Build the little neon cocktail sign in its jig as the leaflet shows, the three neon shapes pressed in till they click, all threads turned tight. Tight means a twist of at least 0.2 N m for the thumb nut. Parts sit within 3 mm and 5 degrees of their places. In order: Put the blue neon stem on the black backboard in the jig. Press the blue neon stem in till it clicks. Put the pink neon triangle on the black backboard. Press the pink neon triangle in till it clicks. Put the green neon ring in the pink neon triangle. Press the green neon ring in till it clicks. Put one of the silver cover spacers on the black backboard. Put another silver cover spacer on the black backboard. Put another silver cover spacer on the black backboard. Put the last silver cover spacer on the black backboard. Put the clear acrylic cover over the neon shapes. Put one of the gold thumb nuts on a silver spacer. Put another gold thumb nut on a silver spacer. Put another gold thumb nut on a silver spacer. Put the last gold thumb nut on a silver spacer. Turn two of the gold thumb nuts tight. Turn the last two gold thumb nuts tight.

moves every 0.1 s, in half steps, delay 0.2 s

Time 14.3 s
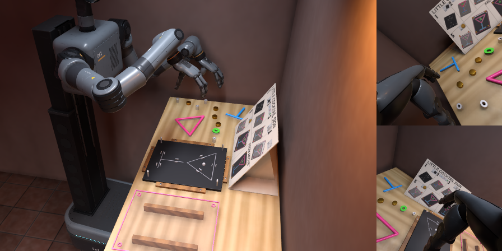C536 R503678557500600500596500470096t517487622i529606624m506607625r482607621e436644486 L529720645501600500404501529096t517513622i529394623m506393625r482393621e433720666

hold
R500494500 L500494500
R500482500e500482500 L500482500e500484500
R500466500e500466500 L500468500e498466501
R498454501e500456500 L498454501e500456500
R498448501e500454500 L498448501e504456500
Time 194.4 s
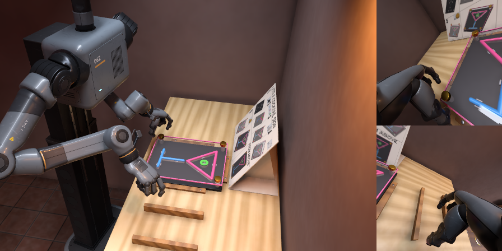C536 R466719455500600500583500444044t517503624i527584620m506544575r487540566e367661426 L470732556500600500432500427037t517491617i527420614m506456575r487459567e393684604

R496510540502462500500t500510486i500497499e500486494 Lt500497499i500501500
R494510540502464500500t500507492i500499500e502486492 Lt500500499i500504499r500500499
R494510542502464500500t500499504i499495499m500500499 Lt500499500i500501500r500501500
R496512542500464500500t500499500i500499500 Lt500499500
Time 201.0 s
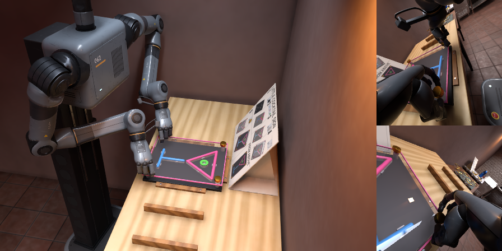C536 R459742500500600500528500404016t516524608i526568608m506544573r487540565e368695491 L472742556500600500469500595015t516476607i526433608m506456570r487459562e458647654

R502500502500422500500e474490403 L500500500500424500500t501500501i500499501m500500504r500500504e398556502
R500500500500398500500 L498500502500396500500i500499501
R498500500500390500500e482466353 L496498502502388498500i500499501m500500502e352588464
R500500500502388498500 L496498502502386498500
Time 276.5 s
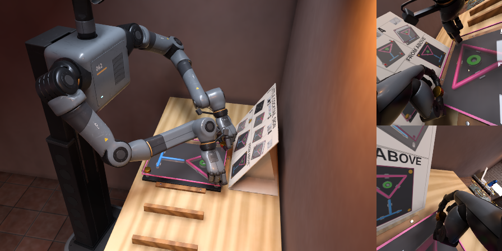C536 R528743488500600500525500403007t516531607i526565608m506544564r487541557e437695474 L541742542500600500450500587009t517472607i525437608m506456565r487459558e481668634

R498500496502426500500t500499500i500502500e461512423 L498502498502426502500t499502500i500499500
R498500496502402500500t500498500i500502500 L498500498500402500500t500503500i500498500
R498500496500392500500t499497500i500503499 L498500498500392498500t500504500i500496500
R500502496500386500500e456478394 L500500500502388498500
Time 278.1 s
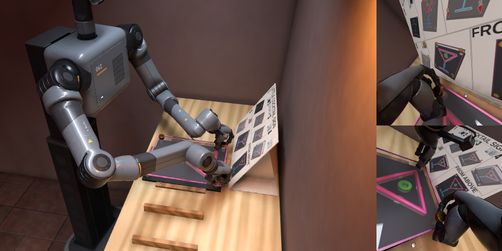C536 R529743486499600500590501543008t516530606i526565608m506544572r487540564e431676433 L540742543500600500425500433011t517473607i526435609m506456575r487460566e466701598

R496498502500610498500m500500497r500500497 L502500500498610500500m500500497r500500497
R496498502498612498500m500500497r500500497 L502500500498614500500t502487496i499512495m500500497r500500497
R498498504498612498500m500500497r500500497 L504500498498614500500i499511495m500500497e526424599
R500498504498612498500e538528601 L504500498496612500500t503489496m500500497r500500497
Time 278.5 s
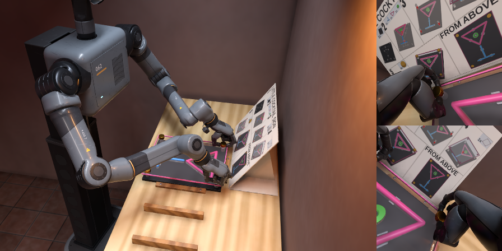C536 R528743486499600501597501476007t516530607i526565608m506544569r487540561e426688443 L540742543500600501400500495009t516472607i525437608m506456571r487460563e466695615

R500498504498606500500m500500497r500501498 L504502498496608502500i499510496m500500497r500500497
R500498504498598500500 L504502496498600502500t502491497m500500497
R500498504498584500500t502507497i499492497 L504500498498586502500t501493498i499506498
R500498504498550500500t501502499i500498499m500500501r500499500 L502500498496552502500t500498499i500502499m500500501r500500501
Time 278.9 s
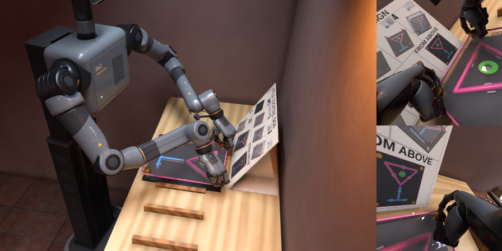C536 R527743487500600501550501413007t516530607i526564608m506544566r487541558e432695465 L541742543500600501428499569009t517472607i525437608m506456567r487460559e474678633

R502498502500518500500t500499500i500501500m500500502r500499501 L502500498498518500500t499500500i500499500m500500502
Rt500499500i500501500 Lt499501500i500499500
Rt500498501i500502500 Lt499502500i500499500r500500501
Rt500498500i500502499 Lt500503501i500498500
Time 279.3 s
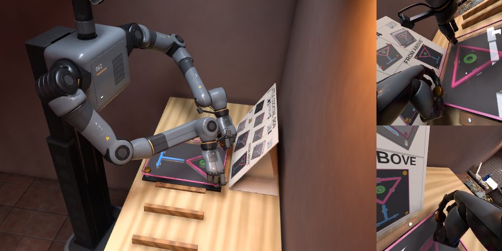C536 R527743487500600500520500402009t516529607i526566609m506544566r487540559e439694477 L541742543500600500453500588010t517472607i526435608m506456568r487460560e483665635

Rt500497500i500502499 Lt500504501i500497500
Lt500504500i500496500
Rt501497500i500501501m500500504r500500503 Li500498500
R500500500500480500500i500501501m500500506r500500505 L500502500500480500500t500502499
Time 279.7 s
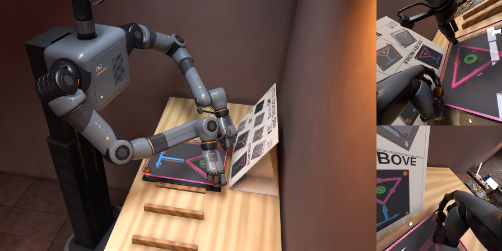C536 R527743487500600500520500402014t515526607i526568608m506544567r487540559e439694477 L541742542500600500453500588016t517476607i526432608m506456568r487460560e483666634

R500500498500442500500m500500506r500500506e472510439 L498502500500444500500
R498500496500414500500t501499500m500500504 L496500500500414500500t500499500
R496500494500400500500r500500503 L496500500502398500500
R498500496500392500500e454484396 L498500500502390498500t500498500
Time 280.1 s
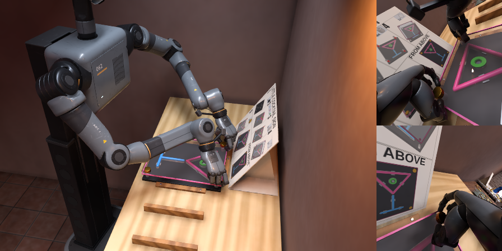C536 R528743487500600500547500411016t516524607i526569609m506544573r487540564e436695471 L541742542500600500432500573017t516478607i526432608m506456568r487460560e479671634

R502502498502388500500m500500501 L500500502502386498500t500499500
R502502498502386500500 L498500502502386498500m500500502r500500501e476572403
R502502498502386500500 L496500500502386500500i500499500m500500504r500500503
R502502498502390500500t500503501i500497501 L496498498504390500500t501498501i500502501m500500506r500500506
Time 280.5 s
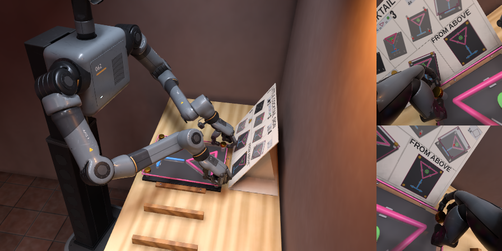C536 R528743487500600499596500471016t517523607i526569608m506544574r487540566e427692450 L540742543499600499400499501016t517476607i526432608m506456568r487460560e467691623

R502502498504398500500t500505501i499496501 L496498498504398500500t501496501i500504501m500500505
R502502496502408502500 L498500498504406500500e510518396
R502502496502436502500t500503500i500501500e545430474 L498500498504432500500t500496500i500500499
R500502496502470500500 L498500500502468500500i500499500
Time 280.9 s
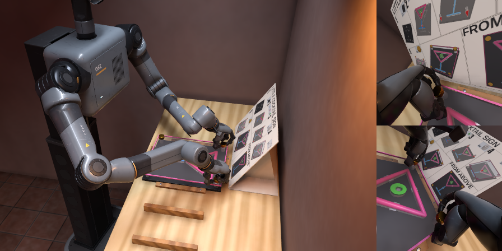C536 R528742487500600499588500548012t517527608i526566609m506544575r487540566e429678434 L539742543500600499428499431012t517474608i526433609m506456574r487460566e465701599

R496502498502514500500t500499499i500497499 L498500500500514500500t500501500i500501500
R496502500500554502500t500504498i499491497m500500498r500501498 L500500502500556500500t501498498i500507498m500500499r500500499
R498502502500580502500t501509496i499487495m500500497r500500497 L502500502500580500500t501493496i499512495m500500497r500500497
R500502500500598500500t501510496i499487494m500500497r500500497 L502500502500596500500t502488495i499514493e500474606
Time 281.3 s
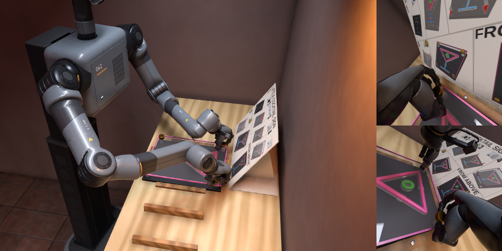C536 R528742486500600500583500556010t517528607i526567608m506544575r487540566e434670431 L539742543500600500436500423011t517472608i526433609m506456575r487460566e466702592

R498500498500610498500t502511497i499488495m500500497r500500497 L502500500498606500500t501489496m500500497r500500497
R498498496498614498500i499488495m500500497r500500497 L502500500498612500500t501487496i499511495m500500497r500500497e510444616
R500498496498614500500m500500497r500500497 L504500500498612500500t501488496m500500497
R500500496498614500500t502509496m500500497r500500497e530536599 L504500500498612500500t502489496i499510496m500500497r500500497
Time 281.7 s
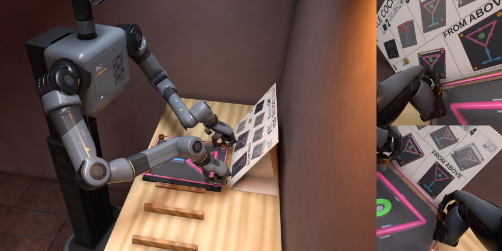C536 R528743487500600501599501488006t517531606i526564608m506544571r487540563e426686441 L540742543500600501401500485008t517471607i525437608m506456571r487460563e466697612

R500500498498614500500t502508496i499489495m500500497 L506500500498612502500t502490496i499509496m500500497r500500497
R498500498498606500500t502507497i499490496m500500497r500501497 L506500498498604502500t502491497i499509497m500500497
R498498498498598500500t501505498i499492497m500500497 L506502498496596502500t501492497i499507497m500500497r500499498
R496498500498572500500t501503499i500496498m500500499r500500499e541488567 L506500500496570500500t501496499i500503499m500500499r500500499
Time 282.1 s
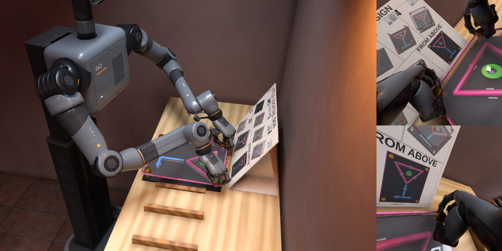C536 R528743487500600501559501419007t517530607i525564609m506544567r487540559e432695462 L540742542500600502422499563008t517472607i525438608m506456567r487459559e473680631

R498500500498534500500t499500500i500499500m500500502r500499502 L506500500498532500500t499500500i500500501m500500502r500500501e532458501
R496500498498486500500t500499500i500500499 L504500498500484502500t499501500i500499500
R496500496500442500500t500498500i500501500 L502502498500440502500t499502500i500499500
R498500496500414500500t500498500i500502499 L500502498500412500500t499502500i500498500
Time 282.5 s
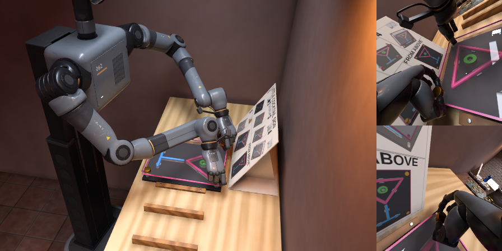C536 R528743487500600500523500403008t517529607i526565609m506544566r487540559e439693475 L541742542500600500452500588010t518473607i525437609m506456567r487459559e483665635

R498502496500398500500t499497499i500503499e452496398 L500500500500396498500t500503500i500497500
R500502496500390500500t499496500i500503499 L500500500502388498500t500504500i500496500
R500502496502386500500t500498500i500503500 L500500500502384498500
R500500498502386500500i500501500e478454403 L498500500502384498500t500501500i500497500m500500501r500500502
